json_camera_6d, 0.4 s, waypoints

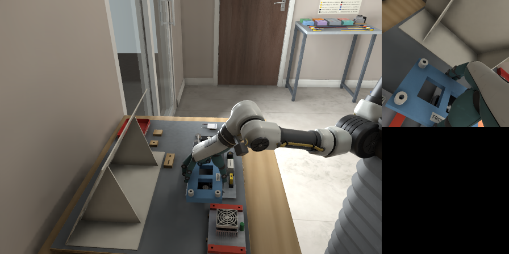R 43 148 802, 2 85 52, -99 -3 10, 92, tips 13 -7 124, 23 102 125, 6 100 125, -10 43 56, -22 42 51. Base. Camera 1466, -2 -85 -52
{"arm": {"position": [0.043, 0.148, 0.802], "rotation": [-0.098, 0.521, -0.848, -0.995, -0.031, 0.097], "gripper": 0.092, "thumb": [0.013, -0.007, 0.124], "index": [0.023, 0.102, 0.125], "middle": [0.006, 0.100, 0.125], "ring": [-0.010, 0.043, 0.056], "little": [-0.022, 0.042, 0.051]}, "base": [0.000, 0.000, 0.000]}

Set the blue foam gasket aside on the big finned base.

{"arm": {"position": [0.042, 0.148, 0.806], "rotation": [-0.096, 0.522, -0.848, -0.995, -0.029, 0.095], "gripper": 0.077, "thumb": [0.014, 0.015, 0.127], "index": [0.023, 0.094, 0.127], "middle": [0.007, 0.087, 0.126], "ring": [-0.011, 0.042, 0.056], "little": [-0.022, 0.042, 0.051]}, "base": [0.000, 0.000, 0.000]}
